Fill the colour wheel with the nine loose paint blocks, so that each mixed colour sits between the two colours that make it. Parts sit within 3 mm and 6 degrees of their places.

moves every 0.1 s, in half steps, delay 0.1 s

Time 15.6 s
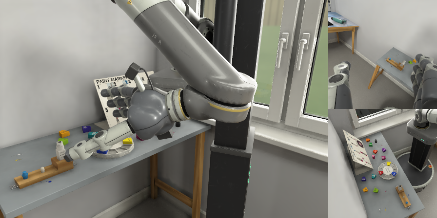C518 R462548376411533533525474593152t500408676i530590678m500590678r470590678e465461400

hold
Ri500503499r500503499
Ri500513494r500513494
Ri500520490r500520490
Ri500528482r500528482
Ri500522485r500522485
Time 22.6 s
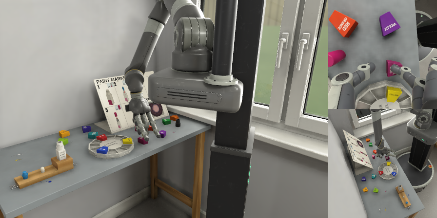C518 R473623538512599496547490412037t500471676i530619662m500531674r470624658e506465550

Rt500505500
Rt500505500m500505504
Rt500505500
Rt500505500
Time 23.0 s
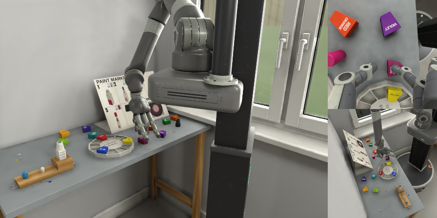C518 R473623538512599496547491412032t500476676i530619662m500532674r470623658e506465550

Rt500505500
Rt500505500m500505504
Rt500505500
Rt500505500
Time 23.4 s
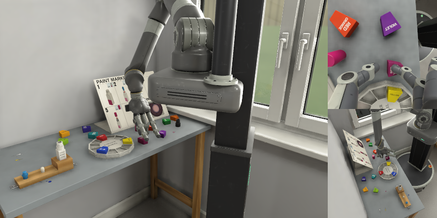C518 R473623538512599496547491412026t500482676i530619662m500532674r470623658e506465550

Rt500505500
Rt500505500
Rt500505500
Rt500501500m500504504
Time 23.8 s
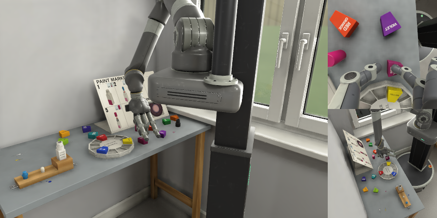C518 R473623538512599496547491412021t500488676i530619662m500532674r470623658e506465550

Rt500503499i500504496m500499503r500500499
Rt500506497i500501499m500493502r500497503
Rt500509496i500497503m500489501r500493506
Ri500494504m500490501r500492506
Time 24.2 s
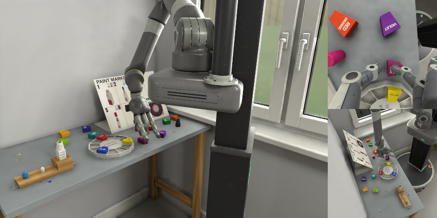C518 R473623538512599495547490412014t500493674i530617664m500530674r470619662e506465550

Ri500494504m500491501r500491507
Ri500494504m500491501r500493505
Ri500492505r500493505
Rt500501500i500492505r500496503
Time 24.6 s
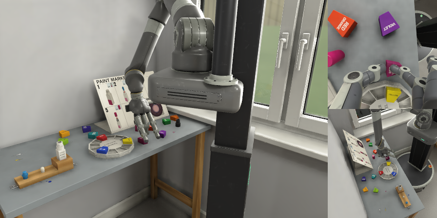C518 R473623538512599495547490412008t500497672i530609669m500529674r470610669e506465550

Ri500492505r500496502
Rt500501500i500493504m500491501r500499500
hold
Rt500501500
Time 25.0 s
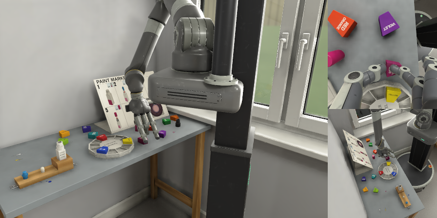C518 R473623538512599495547490412007t500498672i530601674m500528674r470602674e506465550

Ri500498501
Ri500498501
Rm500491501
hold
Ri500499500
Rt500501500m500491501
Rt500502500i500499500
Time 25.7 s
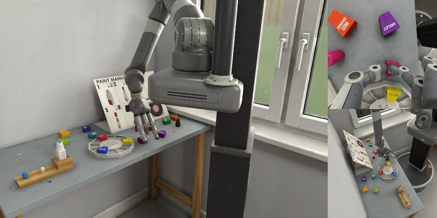C518 R473623538512599496547491412001t500499672i530598675m500523673r470602674e506465550

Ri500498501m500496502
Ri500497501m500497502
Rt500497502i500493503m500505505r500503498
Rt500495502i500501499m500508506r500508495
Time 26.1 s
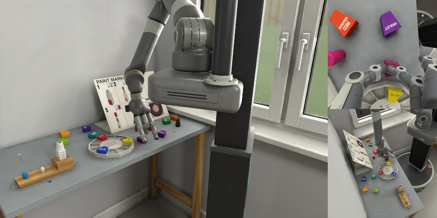C518 R473623538511599497547492412000t500499673i530595676m500518672r470602674e506465550

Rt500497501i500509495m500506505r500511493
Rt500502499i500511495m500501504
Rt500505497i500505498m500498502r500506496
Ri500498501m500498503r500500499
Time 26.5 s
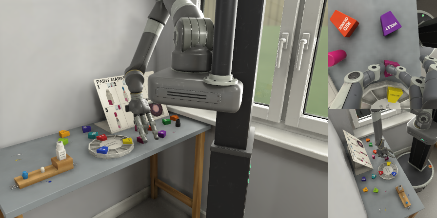C518 R473623538511599497546492412000t500496674i530602673m500518672r470611669e506465550

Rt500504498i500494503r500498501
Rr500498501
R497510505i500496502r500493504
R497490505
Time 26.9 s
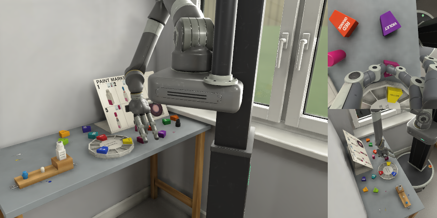C518 R473623538511599497546492412000t500498673i530597675m500517671r470609669e506465550

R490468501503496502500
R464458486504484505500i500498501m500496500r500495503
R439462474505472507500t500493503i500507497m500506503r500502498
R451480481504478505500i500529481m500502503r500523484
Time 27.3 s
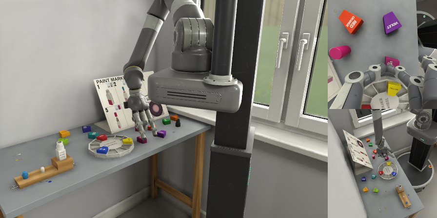C518 R469617538509600499551494414000t500498673i530596676m500518675r470602673e505460547

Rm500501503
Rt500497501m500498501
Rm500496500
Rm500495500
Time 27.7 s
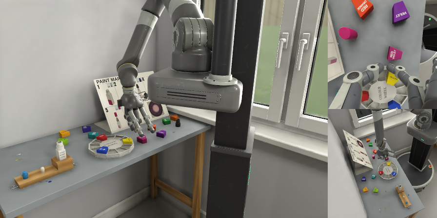C518 R463615535507600502559497420005t500492676i530623658m500520678r470624658e501458545

R501498498t500487500m500500501
R509496496500502500500t500479500m500510500
R515492495498504499500t500473500m500519500
R517492494499504497500t500475500m500520500
